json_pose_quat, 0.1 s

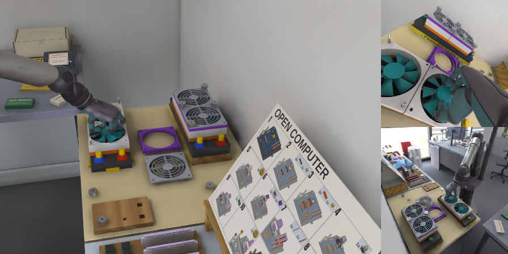R 511 163 68, 2 7 -100, 97 -25 1, 20, tips 17 22 107, 17 70 108, 6 44 65, -10 42 57, -22 41 52. Base. Camera 245 -1001 848, 36 76 -54, 91 -41 2
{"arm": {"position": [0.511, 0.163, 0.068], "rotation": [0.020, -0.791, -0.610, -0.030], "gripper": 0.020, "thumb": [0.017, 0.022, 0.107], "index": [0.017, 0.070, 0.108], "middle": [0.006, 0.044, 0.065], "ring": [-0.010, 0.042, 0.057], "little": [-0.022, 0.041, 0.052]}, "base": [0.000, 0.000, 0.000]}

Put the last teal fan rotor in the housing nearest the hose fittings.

{"arm": {"position": [0.512, 0.162, 0.057], "rotation": [0.019, -0.792, -0.610, -0.029], "gripper": 0.005, "thumb": [0.017, 0.025, 0.105], "index": [0.017, 0.065, 0.106], "little": [-0.021, 0.040, 0.053]}}
